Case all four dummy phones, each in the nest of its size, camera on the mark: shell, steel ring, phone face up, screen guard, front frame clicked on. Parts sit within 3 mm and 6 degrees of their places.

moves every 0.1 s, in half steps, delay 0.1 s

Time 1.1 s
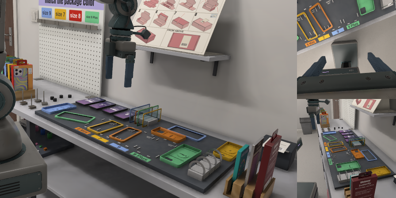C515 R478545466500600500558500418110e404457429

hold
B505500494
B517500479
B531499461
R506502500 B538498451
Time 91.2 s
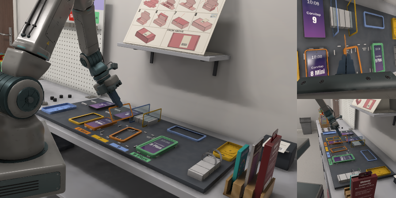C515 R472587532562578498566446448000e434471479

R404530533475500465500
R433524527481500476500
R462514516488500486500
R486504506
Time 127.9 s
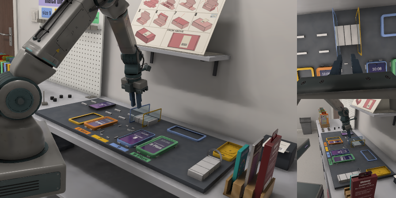C515 R494588550517597520579499438013e459479473

R503500534
R502500513
hold
hold
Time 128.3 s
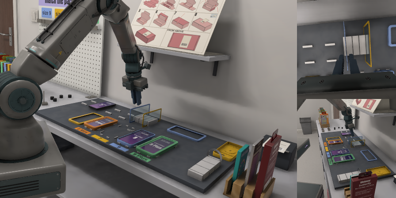C515 R495588557518596521579499438013e459481476

hold
R503504503
R507512507
R514524517
R520532522
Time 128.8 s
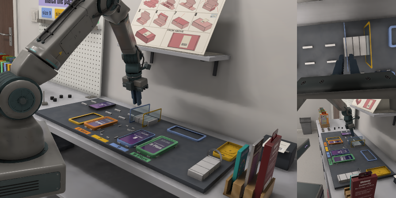C515 R496589558518596521579499438013e461483478

R516530521
R510520513
R504508507
hold
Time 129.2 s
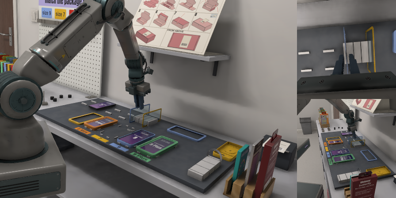C515 R499594561518596521579499438013e463487481

hold
R499500499500500500487
hold
hold
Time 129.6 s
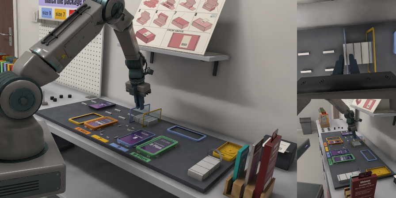C515 R499594561518596521579499438000e463487482

hold
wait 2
R497486494
R488470486499500499500
R468448461494500492500
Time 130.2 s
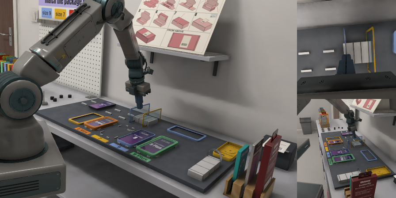C515 R498592560518596521579499438000e462486480

R449440434486500483500
R429454407477500472500
R420480393471500467500e396442481
R433502380468500464500
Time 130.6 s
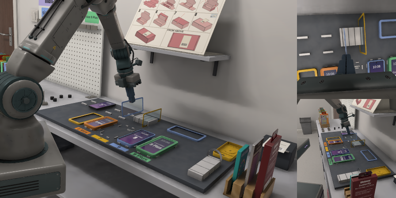C515 R485583544534594509577478440000e444472475

R462510372467500462500
R508520371468500461500
R547526379470500460500
R573530390471500461500
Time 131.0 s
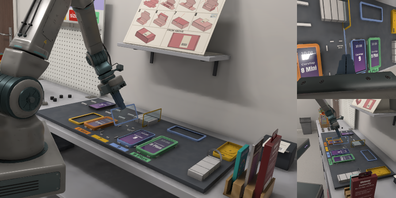C515 R484587519557581490567447448000e434469474

R575528405474500467500
R554520435481500476500
R532510464488500486500
R511504486496500493500
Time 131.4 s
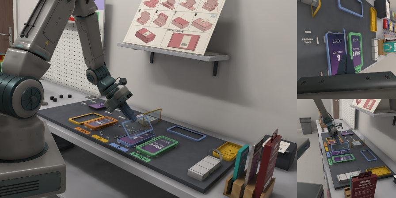C515 R496591505571568480556429457000e436473480

hold
R501500499
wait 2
R500504500
R500508500
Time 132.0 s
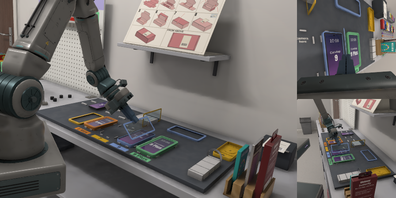C515 R496591505571567480555429457000e436473481

R500516500
R500522500
R500520500
R500512500
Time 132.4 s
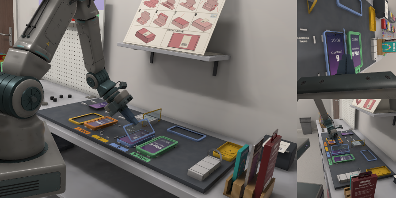C515 R496594505571567480555429457000e437475484

R500504500
R500502500500500500540
hold
hold
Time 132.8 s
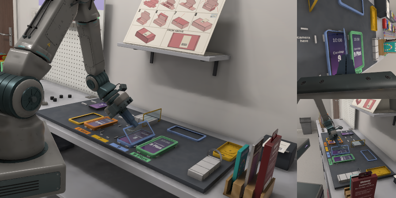C515 R496595505571567480555429457024e437476484

hold
R500500500500500500532
hold
hold
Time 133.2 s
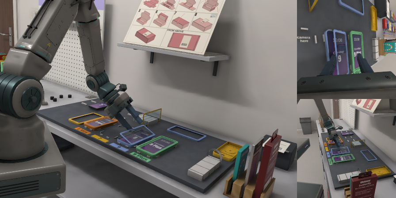C515 R496595505571567480555429457072e437476484

hold
R501498499500500500518
hold
hold
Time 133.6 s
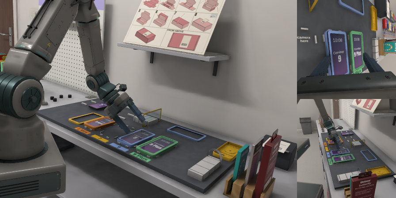C515 R496595505571567480555429457090e437476484

hold
R496488501
R496476504500496503500
R506470511502486510500
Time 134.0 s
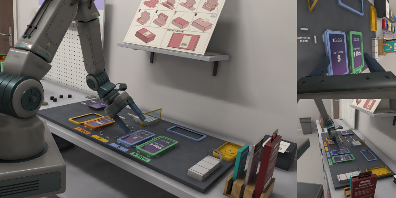C515 R496593505571568480556429457090e436474482

R526476517502472521500
R549492525505458532500
R564506529506446542500
R566512527508448541500
